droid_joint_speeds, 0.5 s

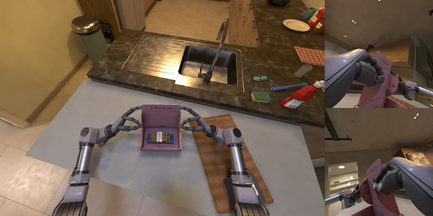R joints 12 15 83 124 -70 -44, 498 -103 1007, -10 99 -12, 68 15 71, 37, tips 21 40 124, 21 51 122, 5 132 119, -18 127 113, -43 116 92. L joints 13 17 81 126 -72 -44, 499 116 1007, -11 -99 -12, -68 16 -71, 36, tips 17 -40 124, 21 -51 122, 5 -132 118, -18 -127 113, -43 -116 92. Torso joints 498. Base. Head 0 58. Camera 229 0 1597, 53 0 -85, 0 -100 0

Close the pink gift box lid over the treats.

[0.17, 0.00, -0.06, -0.22, -0.30, -0.02, 0.78, 0.000, 0.000, 0.000, 0.000, 0.000, 0.000, 0.000, 0.000, 0.000, 0.000, 0.000, 0.000, 0.000, 0.000, 0.000, 0.17, 0.00, -0.07, -0.22, -0.30, -0.03, 0.78, 0.000, 0.000, 0.000, 0.000, 0.000, 0.000, 0.000, 0.000, 0.000, 0.000, 0.000, 0.000, 0.000, 0.000, 0.000, 0.000, 0.000, 0.000, 0.000, 0.00, 0.00]
